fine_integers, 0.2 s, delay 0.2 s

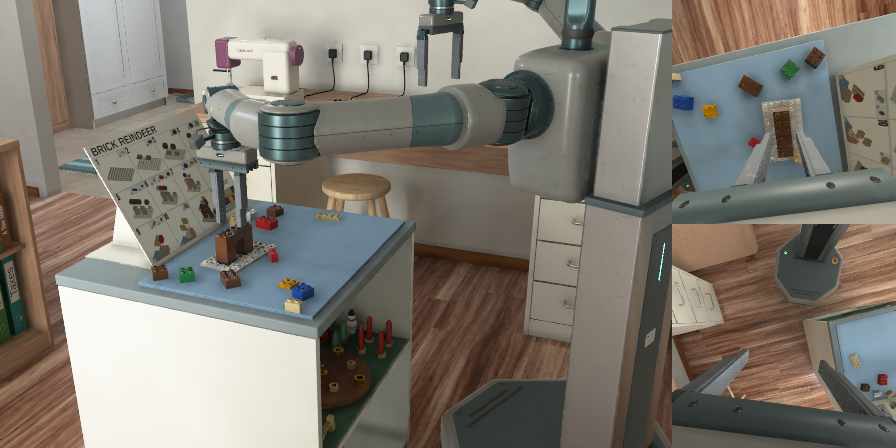R 507 -127 330, 0 0 -100, 0 100 0, 128. L 544 546 107, 0 0 -100, 95 31 0, 43. Camera -719 1439 685, 67 -65 -36, -70 -72 -2
50737,-12673,32988,-3,-31387,22,12800,54416,54618,10720,18376,25445,-10,4286

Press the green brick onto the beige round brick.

50677,-12657,32986,-17,-31376,33,12800,53979,61315,11751,14196,28052,21,4136
